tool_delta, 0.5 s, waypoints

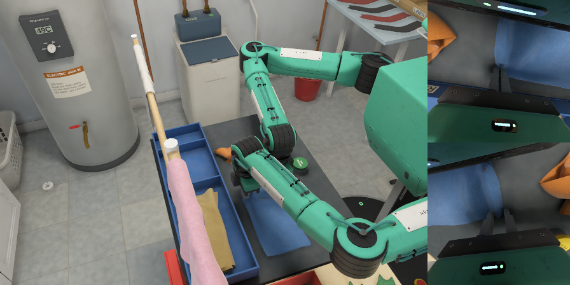R 164 910 690, 2 100 -4, -29 4 95, 25. L 59 909 652, -1 100 1, 28 2 -96, 3. Base. Camera 923, -3 71 70, 100 5 0

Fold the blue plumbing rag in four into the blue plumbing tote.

R500496503500500500489 L500501503500500500503 B500500500
